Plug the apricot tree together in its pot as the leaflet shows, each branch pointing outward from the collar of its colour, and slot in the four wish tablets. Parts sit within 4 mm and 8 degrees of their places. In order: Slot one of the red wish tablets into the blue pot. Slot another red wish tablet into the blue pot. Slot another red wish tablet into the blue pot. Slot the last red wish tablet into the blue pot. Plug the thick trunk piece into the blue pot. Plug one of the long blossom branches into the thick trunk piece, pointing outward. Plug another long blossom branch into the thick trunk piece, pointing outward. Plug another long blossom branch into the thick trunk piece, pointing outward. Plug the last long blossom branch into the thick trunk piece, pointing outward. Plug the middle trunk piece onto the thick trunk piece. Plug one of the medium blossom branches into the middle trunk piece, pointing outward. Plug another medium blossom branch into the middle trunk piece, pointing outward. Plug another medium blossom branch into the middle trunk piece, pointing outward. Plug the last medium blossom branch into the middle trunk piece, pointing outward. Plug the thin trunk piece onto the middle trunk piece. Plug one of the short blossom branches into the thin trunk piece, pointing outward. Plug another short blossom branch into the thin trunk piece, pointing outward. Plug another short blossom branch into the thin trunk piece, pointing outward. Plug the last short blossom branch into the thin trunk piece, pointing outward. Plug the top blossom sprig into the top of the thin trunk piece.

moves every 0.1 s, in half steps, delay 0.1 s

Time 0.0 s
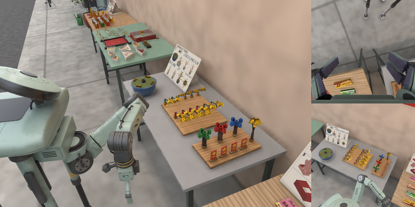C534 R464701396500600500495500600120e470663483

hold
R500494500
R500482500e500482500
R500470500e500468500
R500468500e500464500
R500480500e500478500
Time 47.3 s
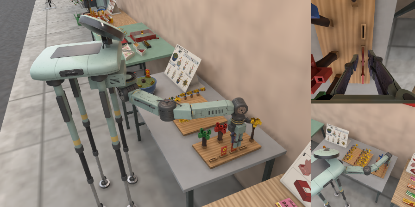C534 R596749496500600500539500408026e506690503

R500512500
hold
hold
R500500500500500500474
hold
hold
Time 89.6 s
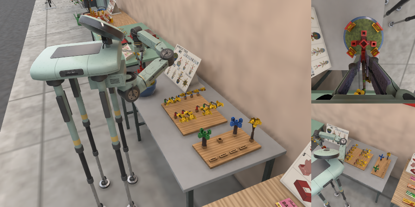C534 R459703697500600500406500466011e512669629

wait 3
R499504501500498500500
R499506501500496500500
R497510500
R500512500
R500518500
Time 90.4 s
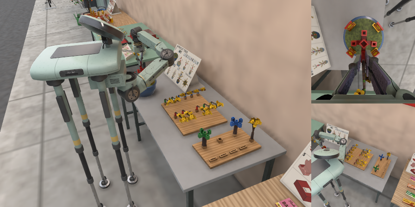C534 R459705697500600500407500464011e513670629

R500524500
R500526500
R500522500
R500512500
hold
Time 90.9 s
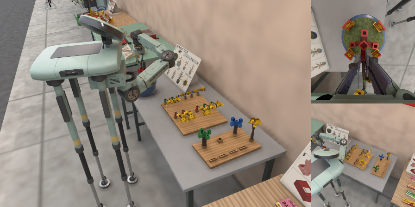C534 R459710697500600500407500465011e514672629

hold
R500504500500500500519
hold
hold
hold
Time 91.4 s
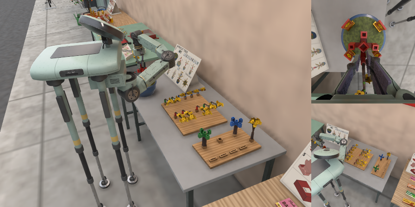C534 R459710697500600500406500465025e514673629

hold
hold
R500494500
R500484500
R500474500
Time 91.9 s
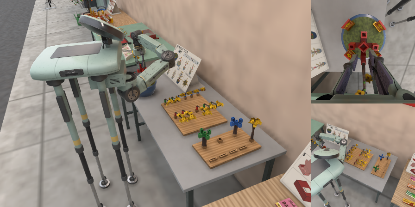C534 R459709697500600500407500465030e514672629

R500464500
R506462491500506500500
R514468477499516499500
R535480453499532499500
R557494425499554501500
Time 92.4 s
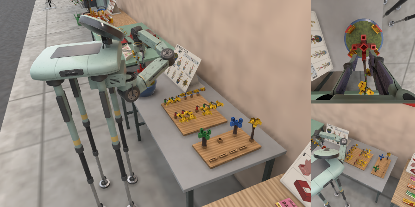C534 R462701692501600500403500475030e515667625

R580506407499572501500
R594518404497580500500
R600526407496584499500
R604532409494588500500
R605534410496588501500
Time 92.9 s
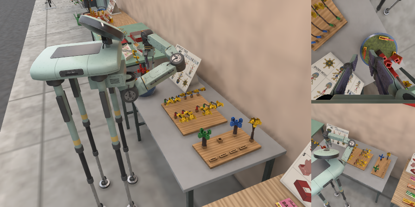C534 R485706669500600499410501543030e530668595

R604534409496586501500
R600534410497584500500
R600536407497588500500
R598536409497588500500
R597536407496586501500e485504379
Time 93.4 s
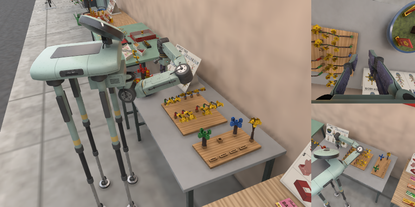C534 R511715646497600498466501594030e534671561

R598538406497588500500
R597540407500588500500
R595542406500588500500
R593542406500588500500
R593544409500588497500
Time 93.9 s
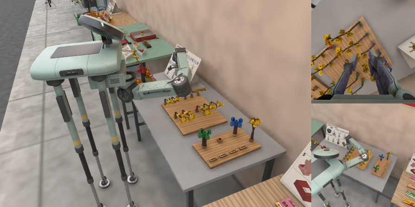C534 R536725621495600500543502590030e526674532

R590550412500588497500
R587556417500584497500
R579562426500578497500
R559556446500558497500
R536546469500536497500
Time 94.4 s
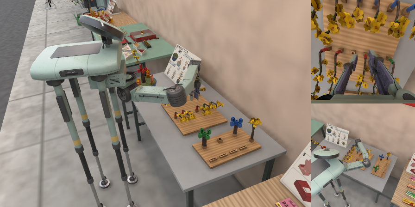C534 R556740602497600503591501541030e519679518

R517528489500516497500
R506512497
hold
R499500501
hold
hold
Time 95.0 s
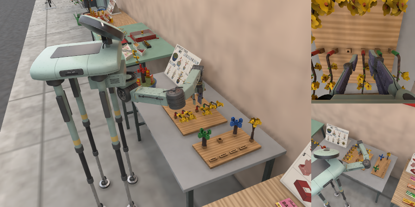C534 R559743600499600503594500534030e518680517

hold
R500510500
R500524500
R499544499501498501500
R499554499
R499546499
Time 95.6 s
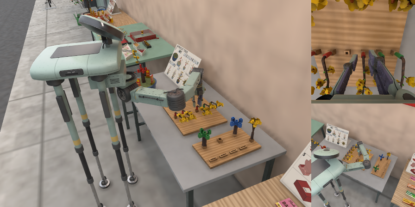C534 R558751600498600504594501535030e519685517

R500530500
R500514500
hold
hold
R500500500501500499470
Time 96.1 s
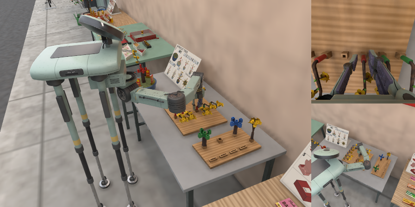C534 R558755600498600504594500535030e519686517

hold
hold
hold
hold
hold
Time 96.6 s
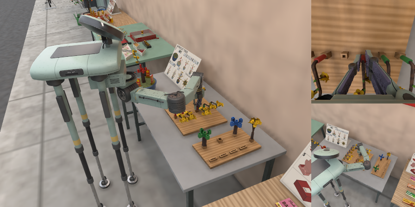C534 R558755600499600504594500535012e519687517

hold
hold
hold
hold
R500490500
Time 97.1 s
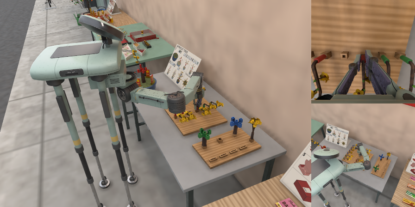C534 R558755600499600504594500535011e519687517

R500478500
R500466500
R499458501
R492450511497494500500
R482438524497486500500
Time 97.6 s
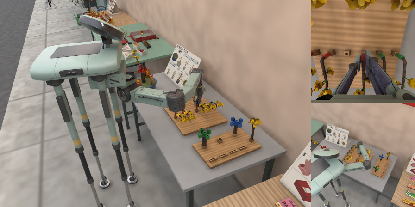C534 R558746600499600504593500536011e518682517

R464426548496476501500
R448420567496468501500
R439420583496460501500
R436428585496458501500
R430436591496456501500
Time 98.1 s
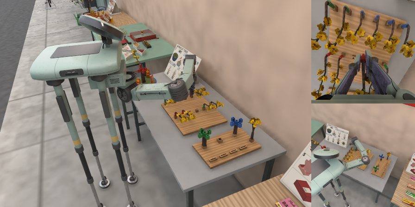C534 R545727618498600500579501562011e524671530

R424446591496456501500
R420452593499454501500
R417460593499454501500
R415466593499456501500
R410470594499456501500
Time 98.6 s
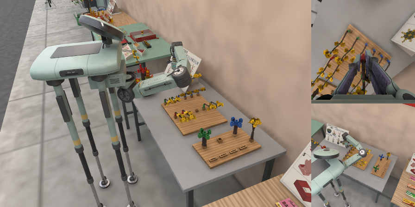C534 R524715641498600496548504588011e530664554

R410472591500458503500
R409472590500456503500
R409474590501458501500
R406474590500458500500
R406476587500460500500
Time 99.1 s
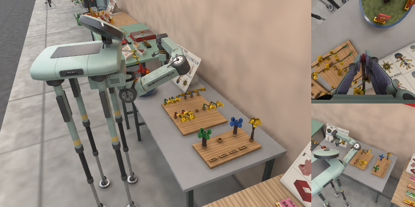C534 R501708665499600495511505599011e530660583

R403476587501458501500
R406478584503460500500
R406480584503460500500
R412484581501462499500
R424490569500468500500
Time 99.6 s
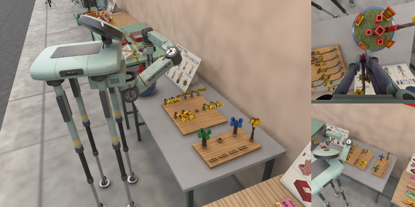C534 R476702687501600494475506597011e519658612

R448500547501478501500
R471508527503488500500
R492508511
R497504503500498500500
hold
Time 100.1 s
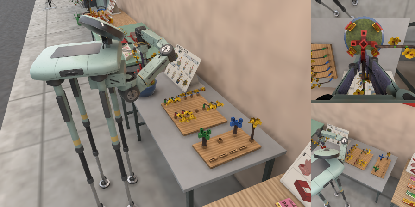C534 R469703694501600495465505593011e514659621

hold
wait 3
R501504501
R501508501500502500500
R501512501
R501512499
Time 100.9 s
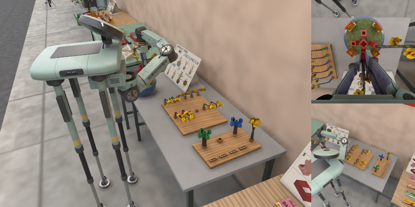C534 R469704694501600495465505594011e514659621

R501518499
R501522499
R500524500
R499522499
R499514499
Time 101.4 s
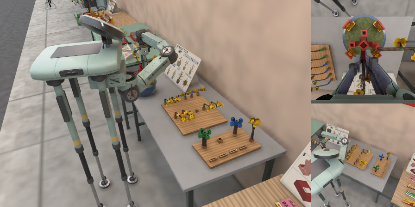C534 R469710693501600495465505594011e516662621

hold
hold
R500504500500500500519
hold
hold
hold
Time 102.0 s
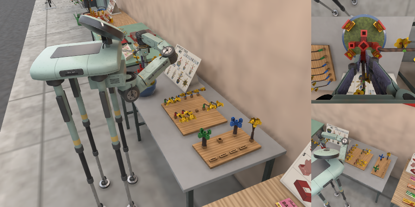C534 R469710693501600495465505594018e516662621

hold
hold
R501498501
R501490501
R500478500
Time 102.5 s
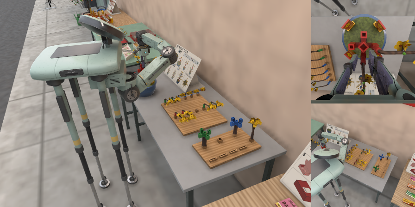C534 R469710693501600495465505594030e516662621

R499468501
R500460500
R503448491501506501500
R507442479504514501500
R519454457507524501500
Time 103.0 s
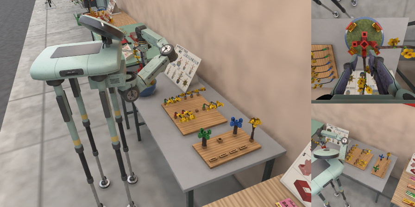C534 R469698692500600496469504595030e515657618

R535472439507530501500
R556496420504536501500
R571518407501540501500
R580532399499540501500
R583538396499542501500
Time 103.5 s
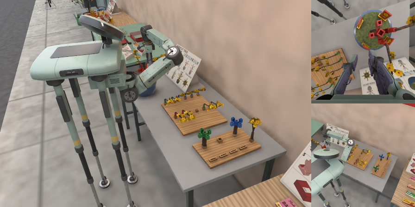C534 R484698671499600501501499600030e526655593

R581540395499542501500
R578540397497542500500
R578540397496542501500
R575540398497544503500
R574542396499546501500e486522369
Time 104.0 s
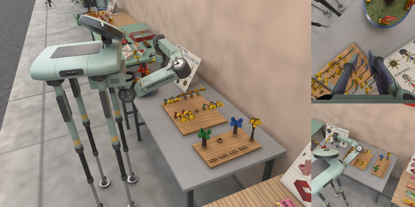C534 R504708645498600500538500593030e530662559

R574544393499546499500
R571544393499544499500
R570544395500544500500
R570546392500546500500
R566550393500548500500
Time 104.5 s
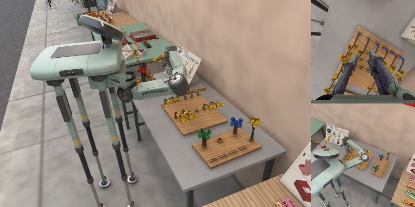C534 R522720617498600502572500570030e521670526

R557556396500546500500
R546566396500546500500
R529578408500540500500
R514580429500532500500
R504566456500520500500
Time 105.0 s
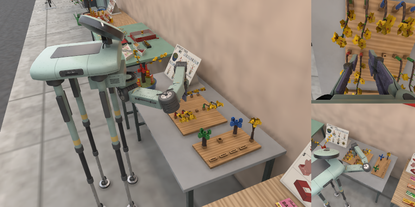C534 R532738593498600503592500539030e506681505

R500544480500510500500
R499522493
hold
hold
hold
hold
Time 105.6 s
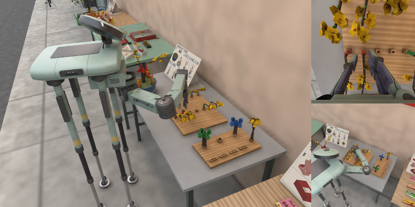C534 R532744590499600503594500535030e504683502

R500510500
R500524500
R500542500
R500550500500502497500
R500544500
R500530500
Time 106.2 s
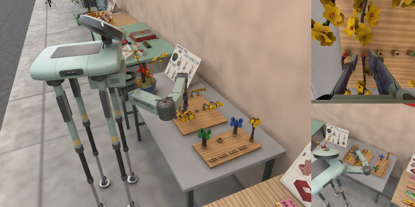C534 R532752590499600503594500534030e505688502

hold
R500504500
hold
R500500500500500500470
R500500500
hold
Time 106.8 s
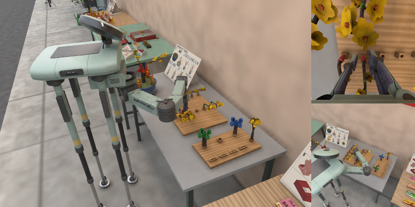C534 R532755590500600503594499534028e505689502

hold
hold
hold
hold
hold
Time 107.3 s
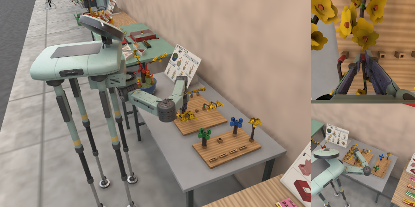C534 R532755590500600503594499534011e505689502

hold
hold
R500490500
R500480500
R500466500
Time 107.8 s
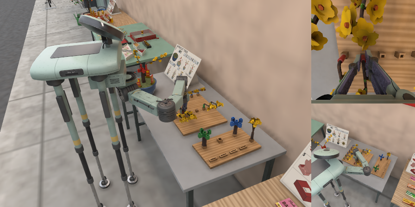C534 R532754590500600503594499534011e505688502

R499458499
R494444500497508500500
R484428504494518500500
R470410521493532499500
R456406539490542499500
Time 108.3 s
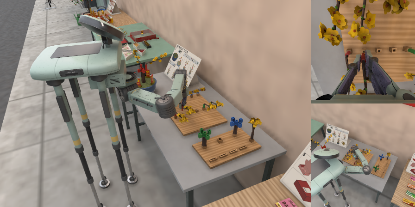C534 R530739591500600501597499526011e505677504

R445414561490546499500
R434426581492546500500e552432584
R430444594493542501500e565456600
R429454604496542501500e573478614
R427462608499540501500e569484621
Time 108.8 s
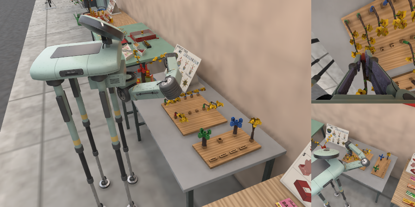C534 R515720609501600493599498487011e518661526

R425466608499538501500e559484625
R425468608500538503500e549490633
R427472605501538501500e542504634
R426472604501540501500e528500637
R423472607500540500500e517500643
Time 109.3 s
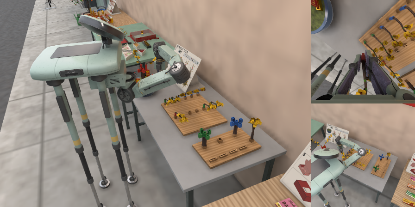C534 R496712636498600492589498455011e529659560

R420472607501540499500e503496640
R420474604503540500500e491496634
R422476603503542500500e478492627
R420476604501544499500e469496626
R419478605503544497500e456494625
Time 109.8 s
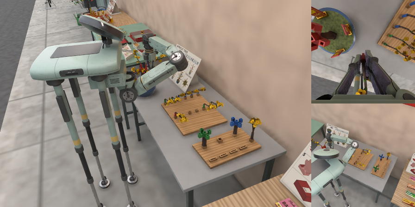C534 R476705663496600493567497425011e526657596

R422482600503544497500e452500615
R426486593503544497500e444492602
R437494581501538496500e448500587
R457502558503528497500e465516567
R475512534501518499500e483522540
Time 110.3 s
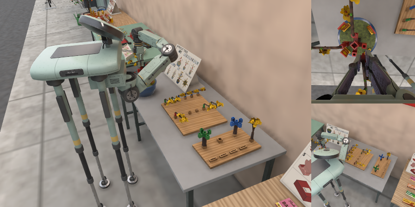C534 R457701686497600494536496407011e513657621

R492510514
hold
R501500501
hold
hold
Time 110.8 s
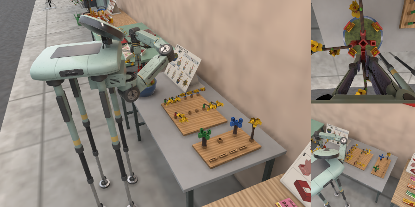C534 R455703689497600495531496405011e512659623

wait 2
R500502500500502500500
R499506499
R499510499
R499514499
R500520500
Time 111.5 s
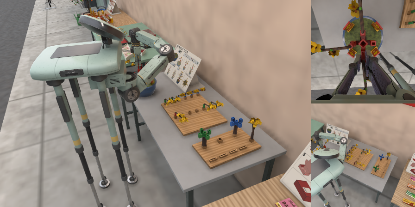C534 R455704689497600495530496405011e513659623

R500524500
R501524499
R499520499
R500514500
R500506500
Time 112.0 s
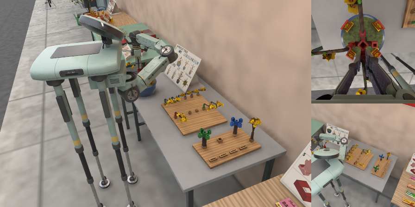C534 R455709689497600495530496405011e514661623

hold
hold
R501504501500500500519
hold
hold
hold
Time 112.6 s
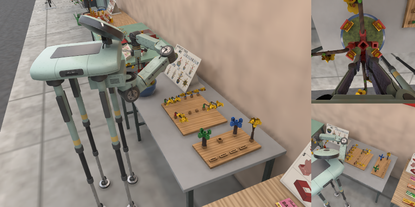C534 R455710689497600495530496405018e514662623

hold
hold
R500494500
R500484500
R500472500
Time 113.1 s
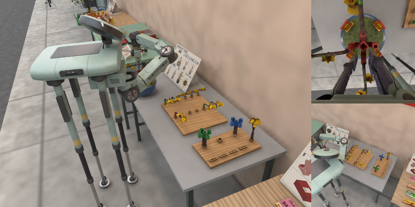C534 R455709689497600495530496405030e514661623

R501464501
R508462497500498500500
R521466490500492500500
R542478474503480500500
R566490453504466501500
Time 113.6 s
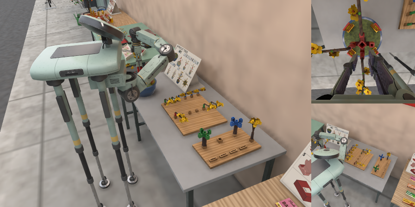C534 R458701687497600495534497406030e515658619

R580506430504456501500e564534420
R581516412504452501500e567546409
R578524400501450501500e564544392
R573528395500452500500e548524382
R568532393499454499500e533504370
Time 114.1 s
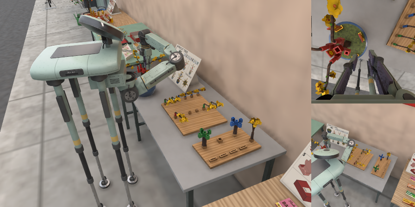C534 R477703667497600499568501427030e531667593

R566532393497454500500e523506365
R564532395497456500500e512506363
R566534393500456500500e502510356
R564534389500456500500e490516353
R561534389499456499500e476514353
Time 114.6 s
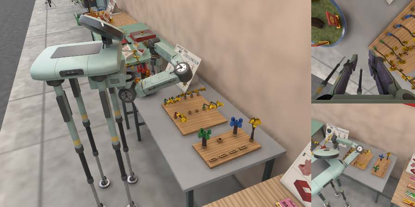C534 R494712639498600498591501459030e533670556

R558536392499458499500e465518359
R560538391499460499500e452522358
R557538391501460499500e435520361
R556540389501460499500e425532365
R550546392501460499500e417534376
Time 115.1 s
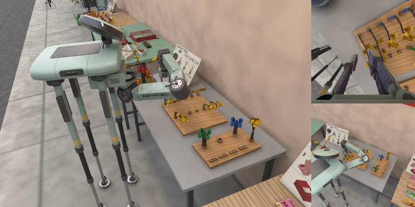C534 R509722611499600500600501495030e519676520

R544558395503458500500e411546390
R535568405503458500500
R523574425504462499500
R515568450503472500500
R507552473500482500500
